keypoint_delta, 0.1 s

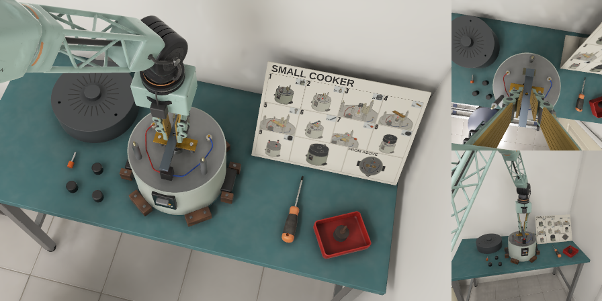R -124 1141 606, 0 100 0, 97 0 -23, 21. Base. Camera 2141, 0 90 44, 100 0 0

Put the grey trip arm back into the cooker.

R500505500520500495480500505 B500500500
